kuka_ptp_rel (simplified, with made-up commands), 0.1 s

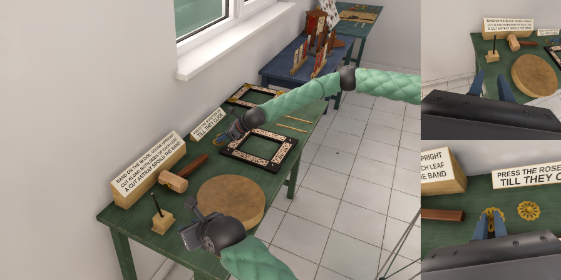R joints 76 34 -91 93 -146 55 67, 963 -75 837, 73 13 -67, 18 -98 0, 15. L joints 36 90 -42 116 -94 33 2, 728 528 994, 71 -34 -61, -43 -90 0, 30. Torso joints 627. Base. Camera 375 1006 1688, 42 -71 -57, -86 -50 -1

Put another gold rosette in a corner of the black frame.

R: PTP_REL {A1 -0.15, A2 0.57, A3 -0.35, A4 1.89, A5 -0.80, A6 0.68, A7 0.97}
R: GRIP(0.0)
